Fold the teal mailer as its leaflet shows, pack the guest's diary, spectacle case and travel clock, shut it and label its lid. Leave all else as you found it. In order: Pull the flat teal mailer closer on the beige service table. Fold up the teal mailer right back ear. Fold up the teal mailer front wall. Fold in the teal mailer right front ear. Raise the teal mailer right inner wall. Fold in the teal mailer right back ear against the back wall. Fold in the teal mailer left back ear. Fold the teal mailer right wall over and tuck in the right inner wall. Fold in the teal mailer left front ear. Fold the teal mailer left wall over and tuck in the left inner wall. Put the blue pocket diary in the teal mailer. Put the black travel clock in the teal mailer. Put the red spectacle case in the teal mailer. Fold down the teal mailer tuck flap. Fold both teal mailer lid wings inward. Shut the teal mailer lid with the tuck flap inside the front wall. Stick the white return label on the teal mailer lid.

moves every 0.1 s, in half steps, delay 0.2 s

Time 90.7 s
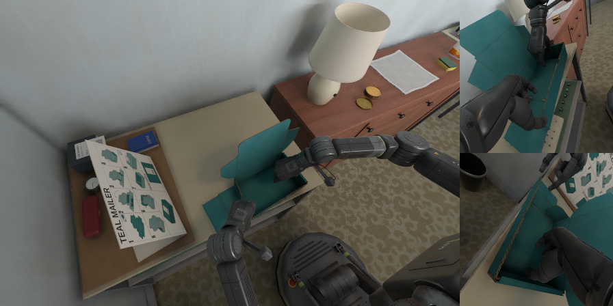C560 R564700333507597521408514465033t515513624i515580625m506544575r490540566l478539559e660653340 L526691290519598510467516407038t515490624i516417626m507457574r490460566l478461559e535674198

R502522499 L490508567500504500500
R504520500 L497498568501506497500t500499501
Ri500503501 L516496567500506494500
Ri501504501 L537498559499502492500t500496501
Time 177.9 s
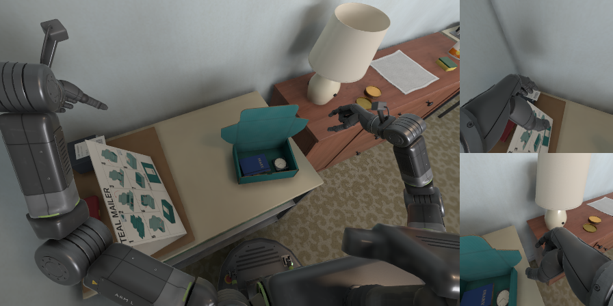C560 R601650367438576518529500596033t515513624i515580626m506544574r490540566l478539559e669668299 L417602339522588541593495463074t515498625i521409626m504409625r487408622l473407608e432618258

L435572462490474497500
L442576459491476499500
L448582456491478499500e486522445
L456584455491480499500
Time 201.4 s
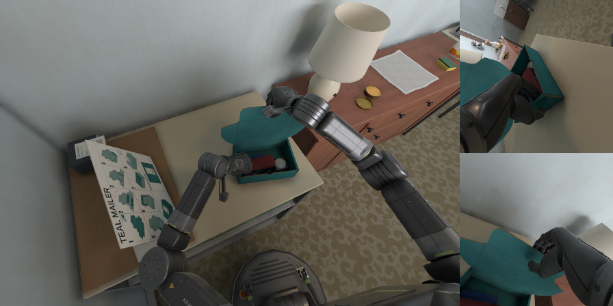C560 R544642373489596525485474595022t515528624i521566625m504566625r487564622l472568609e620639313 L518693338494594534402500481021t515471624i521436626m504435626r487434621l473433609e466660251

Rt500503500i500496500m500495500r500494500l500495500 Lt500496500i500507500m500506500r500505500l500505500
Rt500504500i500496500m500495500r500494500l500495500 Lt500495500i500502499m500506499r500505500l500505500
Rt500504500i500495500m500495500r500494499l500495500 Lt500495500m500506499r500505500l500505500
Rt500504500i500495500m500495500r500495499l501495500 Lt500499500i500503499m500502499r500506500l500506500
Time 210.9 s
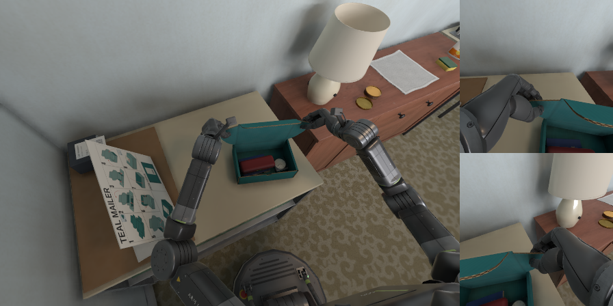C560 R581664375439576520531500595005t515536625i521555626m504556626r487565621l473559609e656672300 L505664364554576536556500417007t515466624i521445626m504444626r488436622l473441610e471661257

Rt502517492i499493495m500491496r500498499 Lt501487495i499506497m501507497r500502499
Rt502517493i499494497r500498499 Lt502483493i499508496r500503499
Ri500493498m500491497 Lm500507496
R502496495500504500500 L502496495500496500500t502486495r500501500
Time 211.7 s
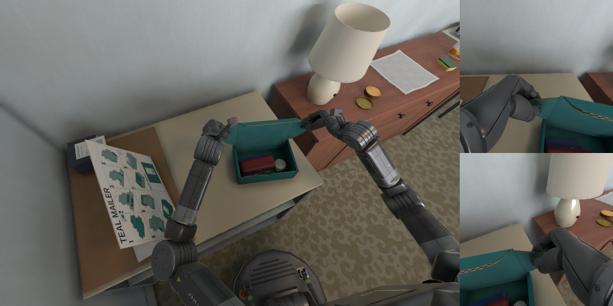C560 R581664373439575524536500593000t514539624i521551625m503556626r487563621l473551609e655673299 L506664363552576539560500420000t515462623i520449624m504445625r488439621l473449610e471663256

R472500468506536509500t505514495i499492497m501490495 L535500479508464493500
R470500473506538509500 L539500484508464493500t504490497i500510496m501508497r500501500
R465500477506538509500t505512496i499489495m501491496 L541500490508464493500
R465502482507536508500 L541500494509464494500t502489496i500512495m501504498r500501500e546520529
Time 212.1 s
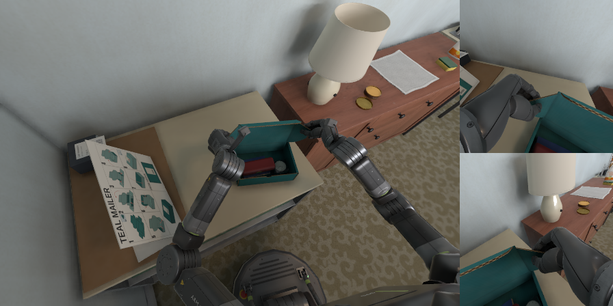C560 R579664367443570543560499580000t513542623i521554625m503556626r487563621l473550609e648678297 L510664357542570557580501440000t514459622i520447625m503446625r488439621l473450610e474669254

R464502486510534509500i499487494m501495498 L540502499513464495500m500502499r500501500e551518529
R463502489511532511500 L539502501515468494500t500487495i499511496m500501500e552520527
R474500493507518508500t501515494i499488496m500498499 L529500501509482496500
R483500496503504503500 L520500501
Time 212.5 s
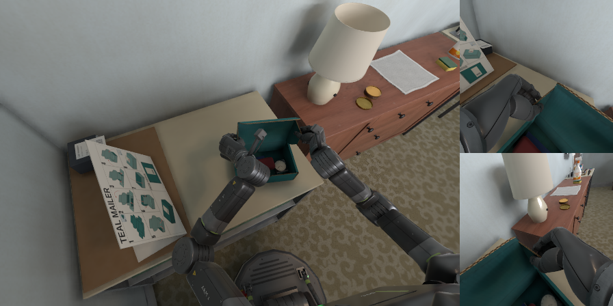C560 R573664364454564562580499560000t516540624i522555625m504552624r487563621l473550609e635680296 L516664356527564572593501464000t517461623i522445625m504449624r488440621l473450610e483674260

Rt499514495i498487496 Lt498488495m500502499r500501500
hold
R493500492501496502500 L512500497501504497500t497489496
R495508478507498506500 L512508482509504496500
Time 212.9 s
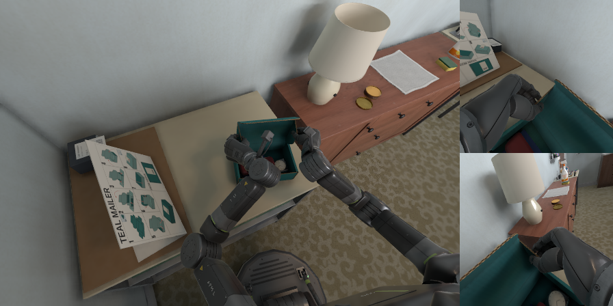C560 R571664364459560568585500552000t517541623i522557626m504553625r487563621l473550609e630680296 L518664356520561577597501474000t518460623i521444626m504448625r488441621l473450610e488675262

R500516461515498509500t499512495m501495498 L510516466517506495500
R502526452520496511500e534536467 L510524455523506493500
R503530454520496513500e539536463 L509530458525504492500
R503536460521496515500i500485494e541538458 L508534462525506492500
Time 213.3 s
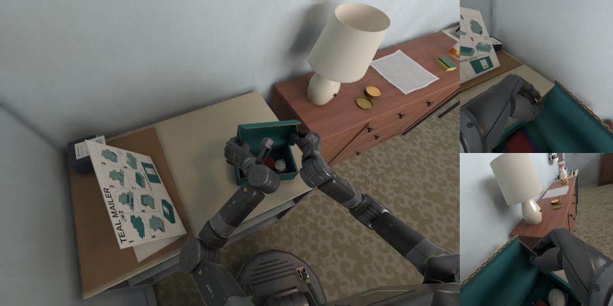C560 R571666360457554572586500551000t516541624i520558627m504554625r487563621l473550609e632684293 L518666353522555581596501474000t517460623i521444626m504447625r488442621l473450610e486679257

R504540462521494515500e546536453 L507540465525508492500
R503546464522492517500e550534454 L506544467526508490500
R501546471522492517500 L507544474526508490500
R499532481513492510500 L508530484515506494500i498513495r500501500
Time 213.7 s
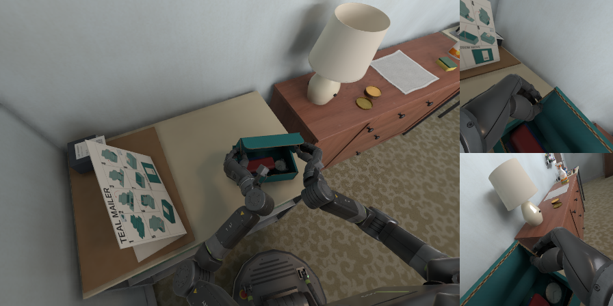C560 R573671352452537580585499552000t515541624i522556626m504555626r487563621l473550609e641691284 L518671344526537589596501472000t516461623i522445626m504447625r488442621l473450610e482687242

R495514493503494503500 L507514497504504499500
Li499514494
Li500513495r500501500
Rt501510497i498491497m500495498 L505504502
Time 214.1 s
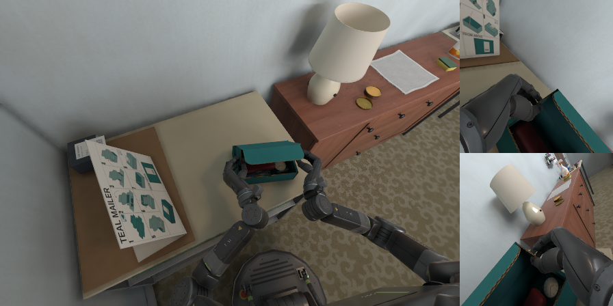C560 R574676348447523582584500554000t514540624i522555626m504555626r487563621l473550609e648695278 L518676340530524593595500469000t514461623i520446626m503446625r488442621l473450610e481691232

R497502499t500503499i499497499m500498499 L503500501
R502498499t500499500i500501500m500501500r500501500l500501500 L502496499
Rt500499500i501501500m500501500r500502500l500502500 L502496499i497514494r500501500
Rt500499500i501502500m500502500r500503500l500503500
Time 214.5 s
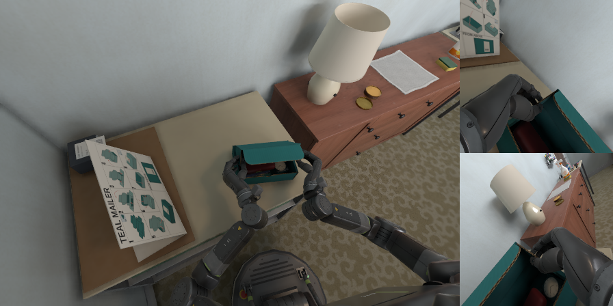C560 R574676348447523582584500554001t514539624i521556626m504555626r487563621l473550609e648695278 L518677340530524592595500469000t515461624i522446626m503446625r488443621l473450610e481691232

Rt500498500i500502500m500503500r500503500l500503500
R503496497t500494500i500506500m500507500r500506500l500506500
R512492482t500488500i500512499m500511499r500511501l500515500 Lt502487495i501514494m501503499r500501500
R524488464t501484500i499515499m500514499r500516501l499520500 L501500497
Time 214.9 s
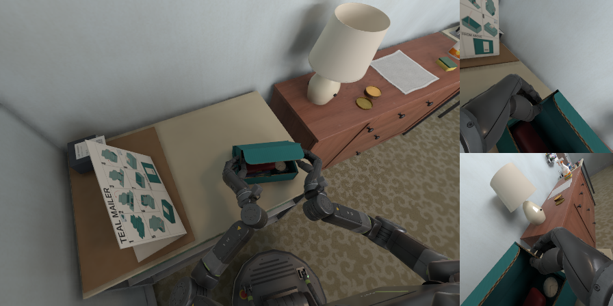C560 R574676348446524581583500555006t514537624i522558626m504558626r487565621l473553609e648695278 L518676340530524592595500469000t514462624i519447625m503446625r488444621l473450610e480690232

R530486458t501481500i499517499m500515499r500518501l499518501e526504485
R531480464499498498500i499512500m500513500l499517500e527496493
R533452491498488484500r500506500l500510499e539474521 Lm500501500r500501500
R535420518496478469500r500499500e551448551
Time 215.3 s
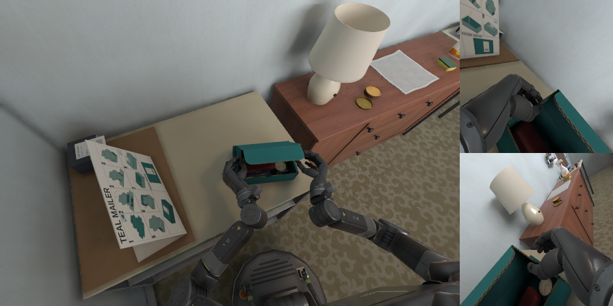C560 R578674342446524581583500556037t515521624i521574625m504572625r487582622l472572610e652696276 L518676340530525592595500469000t515463624i522448625m504447625r488445621l473450610e480690232

R534400530497472465500r500497500e550430566
R529396529498472462500r500496500l500501500e544422566
R518398527497472460500r500496500e530416568
R502402525496470458500r500496500e514412568
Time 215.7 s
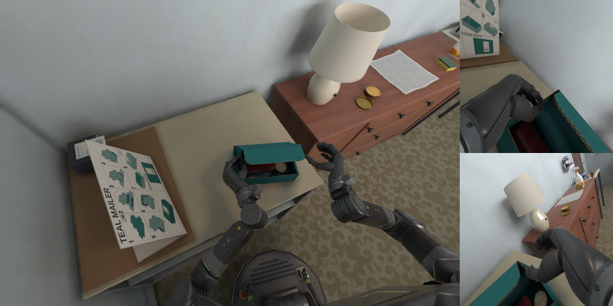C560 R585660343441536572573487567052t515513624i521580625m504580625r487586622l472582609e662686285 L518676340530525592595500469000t515462624i522448625m504447626r488446621l473450610e480690231

R481414523495468455500e495410567
R463428521492470454500e473414562
R442446521488470455500e450418559
R426460519487470456500
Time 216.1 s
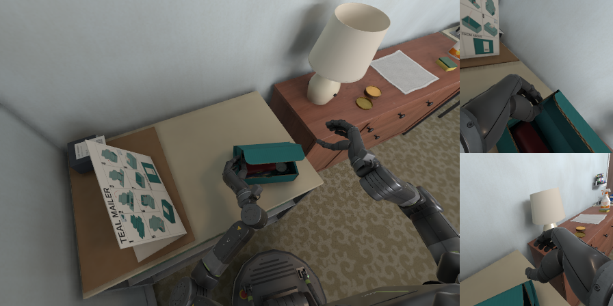C560 R586640349441557557550470581052t515513624i521580625m504580625r487581622l472583609e665668299 L518676340530525592595500469000t515462624i522448625m504447626r488446621l473450610e480690232

R414482515483472457500 Lt502487495r500501500
R405500510480472461500
R405528500479474465500
R411548488481476469500
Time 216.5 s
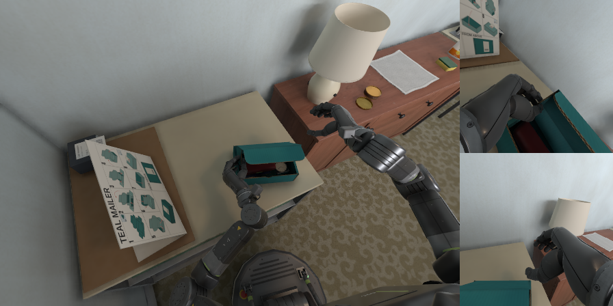C560 R571633353454580538519467593052t515513624i521580625m504581625r487581622l472583609e651651311 L518676340530525592595500469000t516462624i522448625m504447626r488446621l473450610e480690231

R420562478481476469500e437484504
R431566474482478473500e457474505
R462556474488486486500e484488502
R493546477493496494500
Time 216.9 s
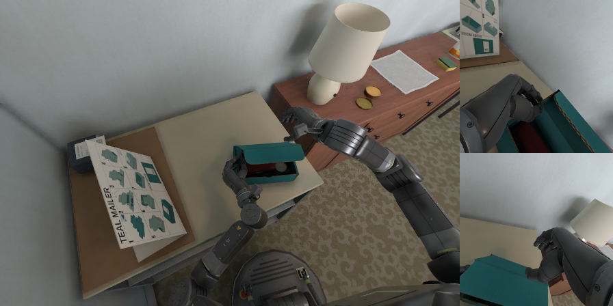C560 R552643350472594517494481598052t515513624i521580625m504581625r487581622l472583609e634644314 L518676340530525592595500469000t516463623i522448625m504447625r488447621l473450610e480690231

R506538478496500500500
R505536481494500500500
R504532488491500499500
R501526493489500500500
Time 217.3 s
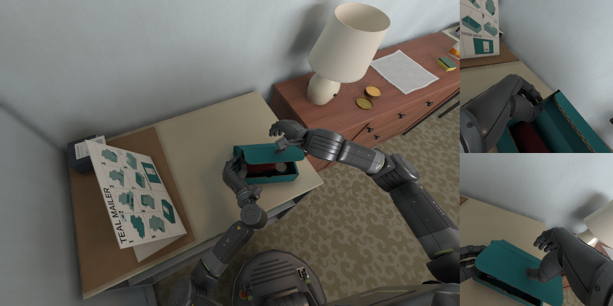C560 R547654345478597508487488598052t515513624i521580625m504581625r487581622l472583609e633645313 L518676340530525592595500469000t516463623i522448625m504447625r488447621l473450610e480690232

R503514497
hold
R502500499
Rt499498501
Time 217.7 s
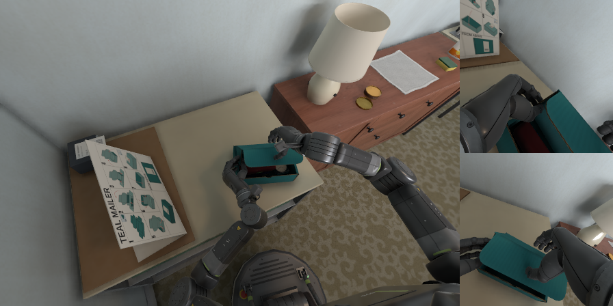C560 R547660343478598502487495599051t516514624i521580625m504581625r487581622l472583609e633648313 L518677340530525592595500469000t516463623i522448625m504447625r488447621l473450610e480690231

Lt501489497i498510496r500501500
Lt500496499i499503499m500501500r500501500
Rt498499500 Lt500501500i500499500m500499500r500499500l500499500
Lt500501500i501499500m500498500r500498500l500498500
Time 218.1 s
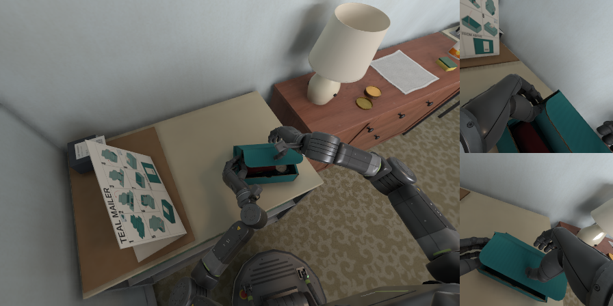C560 R547660344478598502487495599052t516513625i521580625m504581625r487581622l472583609e633648313 L518676340530525592595500469000t516463624i522448625m504447625r488447621l473450610e480690231

Lt500502500i501498500m500497500r500497500l500497500
Lt500502500i500498500m500497500r500496500l500497500
Lt500506500i500492500m500493500r500492500l500495500
Lt500511500i499486500m500487500r500491500l500484500
Lt500516500i499482500m500483500r500487500l499479500
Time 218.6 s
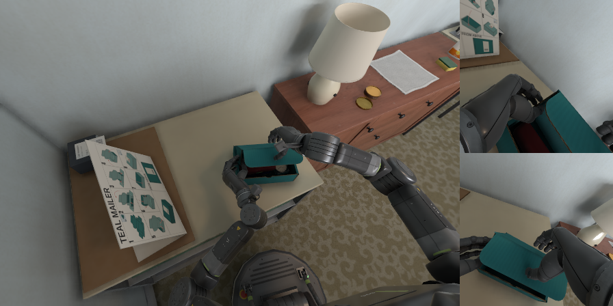C560 R547660343478598502487495599052t515513625i521580625m504581625r487581622l472583609e633648313 L518676340531525592595500468007t516466624i522445625m504444625r488444621l473447610e480690231

Li499486500m500486500r500489501l500485500
Rt499500499 Lt500506500r500489501l500490500
Ll500494499
Lr500496500
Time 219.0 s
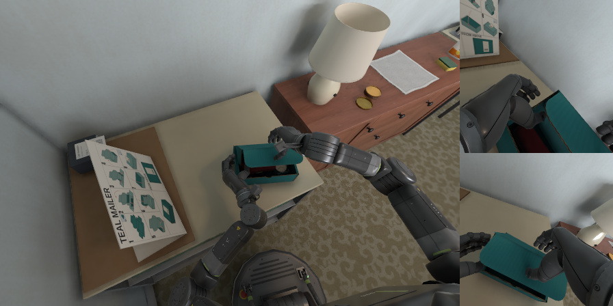C560 R547660343478598502487495599052t515513625i521580625m504581625r487581622l472583609e633648313 L518676340531525592595500468040t515481624i521427625m504427625r488430621l473427610e480690231

hold
hold
Rt499501500
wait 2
L500496496e493494499
Rt499501501 L491492478e481490484
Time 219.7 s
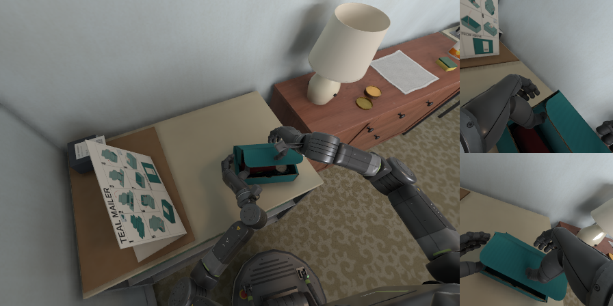C560 R547660343478598502487495599053t515513624i521580625m504581625r487581622l472583609e633649313 L518676340531525592595500468042t516482624i521425625m504425625r488424622l473422609e480690231

L480488461e469488467
L476486451e466484458
Rt500502500 L472484457499502503500
L459492499489512515500
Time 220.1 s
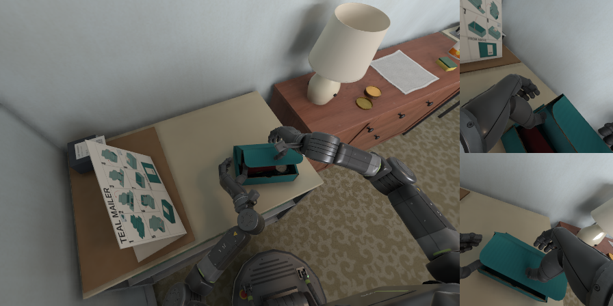C560 R547660343478598502487495599052t515513625i521580625m504581625r487581622l472583609e633649313 L514675335531525592595500468042t516482624i521425625m504425625r488424622l473422609e476688228

Rt500501500 L448498547479524528500
L453484577474530532500e444420544
L474470586473530530500e462422567
R504500499500500500500 L496460592475532529500e482428583
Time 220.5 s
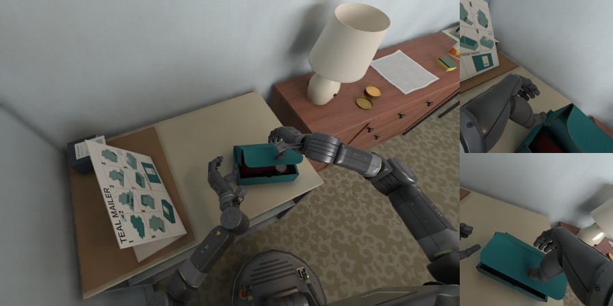C560 R547660343478598502487495599052t515514625i521580625m504581625r487581622l472583609e633648313 L505674338537539585590509457042t516482624i521425625m504425625r488424622l473422609e466679224

R504498499 L518460594476536527500e501434592
L539470590477538524500e517442597
Rt500501499 L552482587479538523500e530448596
L564500580480540521500e540456589
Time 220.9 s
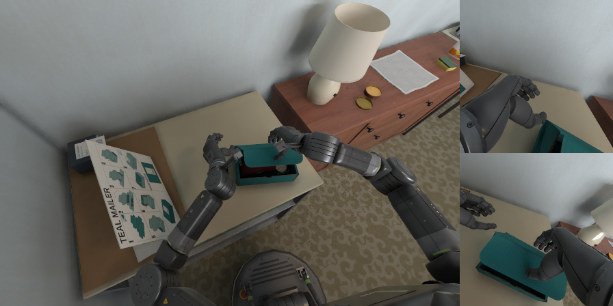C560 R547660343479598502487495599052t515513625i521580625m504581625r487581622l472583609e633648313 L506668357546561565573516434042t516482624i521425625m504425625r488424622l473422609e462664241

L570518571483542518500e548462582
L570538560484546515500
L565552549486548514500
L556558538491550515500
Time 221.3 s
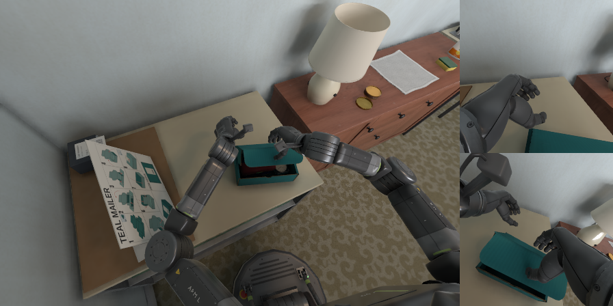C560 R547660343479598502487495599052t515513624i521580625m504581625r487581622l472583609e633648313 L519671373552575540547513413042t516482624i521425625m504425625r488424622l473422609e470654260

L543556526494550513500
L524546516496550512500
L511536506500548511500
Rt500501501 L508538493502530506500
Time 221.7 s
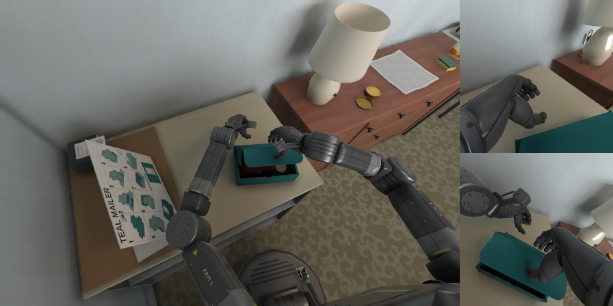C560 R547660343479598502487495599052t515513624i521580625m504581625r487581622l472583609e633648313 L528683379555582514511510401042t516482624i521425625m504425625r488424622l473422609e481651272

L506544483
Rt499501501 L503530480
L502510484501500502500
L502504488t499501500
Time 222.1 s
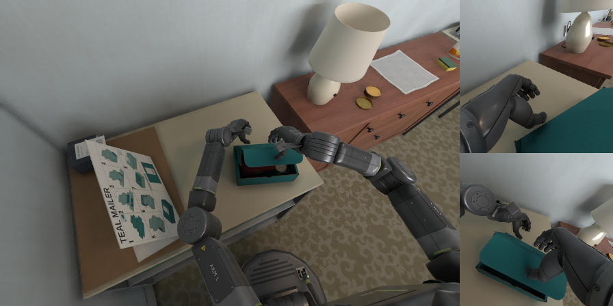C560 R548660344478598502487495599052t515514625i521580625m504581625r487581622l472583609e633648313 L530692378554584505493510401041t516481624i521425625m504425625r488424622l473422609e488654275

Lt499503501
hold
Rt500501499 Lt498506501
R501502497498500501500
R503518492488502498500 L505504491t498506500
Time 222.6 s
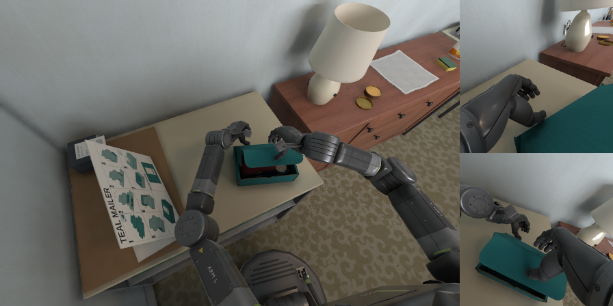C560 R548660343478598502487495599052t515513625i521580625m504581625r487581622l472583609e633648313 L529692376553584505493510401038t516478625i521425625m504425625r488424622l473422609e486655273

R507534486481504497500t500501500 L506504487t498507500
R507536484497502499500
R503532486520500503500
R504532488529500503500t500502500
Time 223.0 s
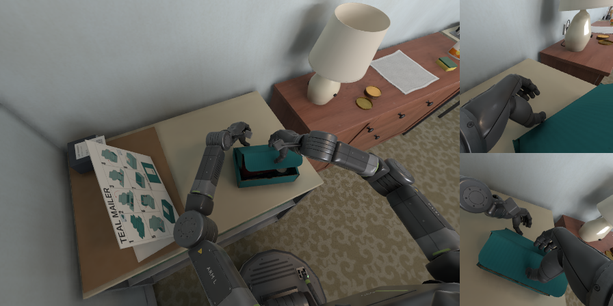C560 R548665342480598494489503599053t515513624i521580625m504581625r487581622l472583609e632650312 L530693375553585505493510401041t514481625i521425625m504425625r488424622l473422609e485656273

R504534488529500503500t500503500 Lt500506500
R501534493526500505500
R502536499523500504500t499504500e519522493
R501536502522502502500e517520493 Lt501507500
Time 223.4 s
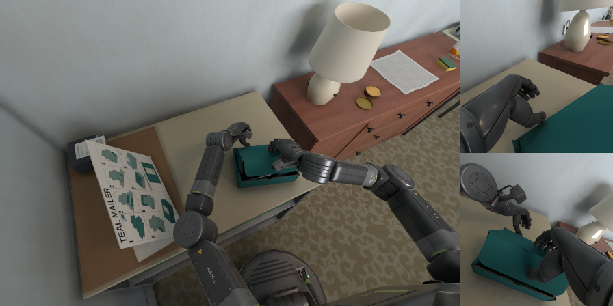C560 R549672340477597513488484598054t515511624i521580625m504581625r487581622l472583609e636656310 L530693375553585505493510401040t514480624i521425625m504425625r488424622l473422609e485656272

R500536500522500502500t500505500
R503532497
R504530494t500506500 Lt501507500
R502520495t500504500i500499500l500498500
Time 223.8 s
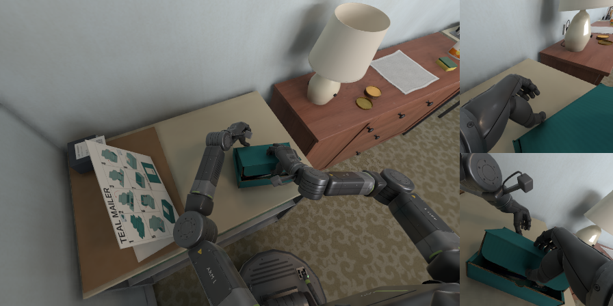C560 R548679340476593527488470595054t515511624i521580625m504581625r487581622l472583609e640661308 L530693375553584505493510401040t514480624i521425625m504425625r488424622l473422609e485656273

R503512497t500508500i500497500m500497500l500494500 Lt501508500
Rt500510499i500496500l500495500
Rr500499500
Lt501508500
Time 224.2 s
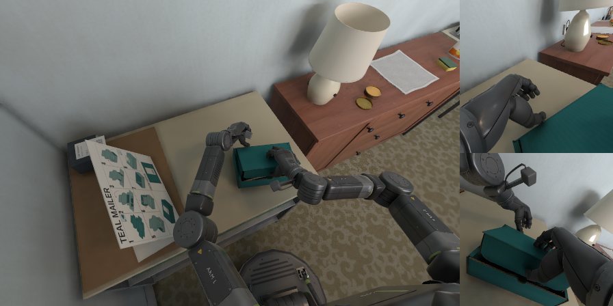C560 R549682339476593528488468594056t515510625i521579625m505583625r487582622l472579609e640663307 L530693375553584505493510401041t515481624i521425625m504425625r488424622l473422609e485656273

R503506497492498501500
R505508491487496499500 Lt502508500
R506510493480496497500
R504512494473498498500r500499500
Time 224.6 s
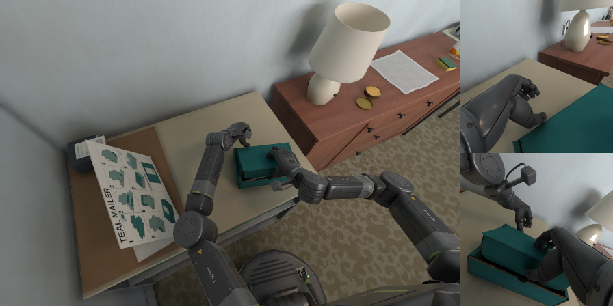C560 R549682338475593526488471595054t515511624i521578625m505583625r487583622l472578609e641663307 L530693375553584505493510401042t515482624i521425625m504425625r488424622l473422609e485656273

R503512490473500496500 Lt501505500
R503512486474500495500r500499500
R495510483475500497500t501509500r500499500e486494503
R487512484478500498500m499493500l500499500 Lt501502501
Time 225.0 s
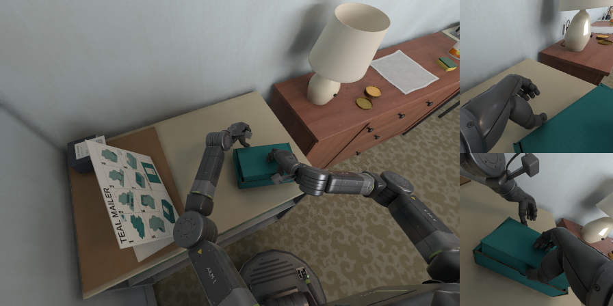C560 R549684336478597510486486598054t514512624i521576625m505586625r487584622l472578609e641663307 L530693375553584505493510401044t515484624i521425625m504425625r488424622l473422609e485656272

R487516490480500497500t501504500i500499500m500493500l500498500
R493518494482500499500t501500500i500502500m500496500l500505500 Lt500500501
R499512496488500498500t500494500i500504500m500499500r500497500
Lt500499500
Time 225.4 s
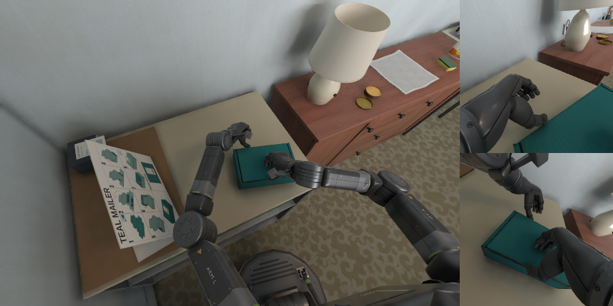C560 R547687333480598496486502599044t515519624i521576625m504580625r487583622l472577609e637662308 L530693375553585505493510401045t516485625i521425625m504425625r488424622l473422609e485656272

Rr500496500 Lt500499500
Rr500496500 Lt500499499
R502498499500500500500r500496500 Lt499498499
Rr500497500
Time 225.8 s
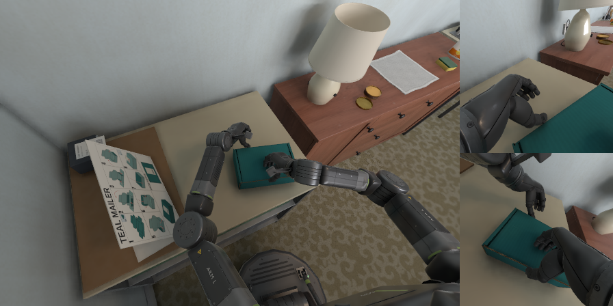C560 R547688333480598493486504599051t515514624i521580625m504580625r488583621l472582609e636663308 L530693375553585505493510401044t516484625i521425625m504425625r488424622l473422609e485656272

hold
Rm500501501r500501500
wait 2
R501500497
R499504498498500501500m500502500
hold
R501504497498500501500
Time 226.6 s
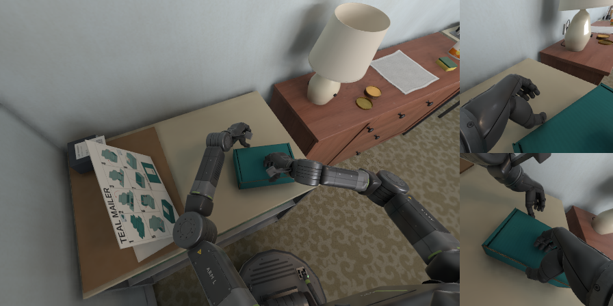C560 R547687333480598493486504599051t515514624i521580625m504580625r488580621l472582609e636662308 L530693375553585505493510401042t515482624i521425625m504425625r488424622l473422609e485656272

hold
hold
R500490496t500504500i500496500m500497501r500496500l500496500 L500486506
R501472493t500510500i500491500m500491500r500491500l500490500 L499470513
R502444495t500512500i500488500m500488500r500488500l500488500 L499444513
